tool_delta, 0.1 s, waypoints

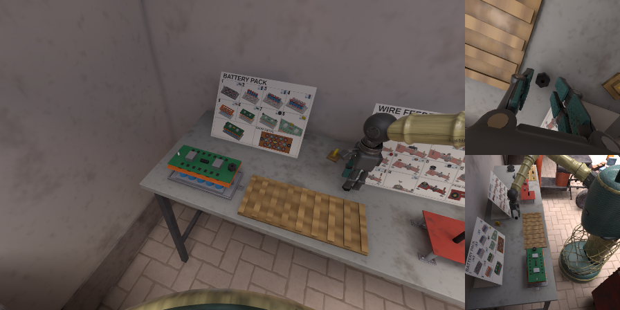R 432 608 517, 0 100 0, 25 0 97, 43. Base. Camera 667, 0 68 73, 100 0 0

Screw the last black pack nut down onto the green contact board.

R500500509500500500500 B500500500
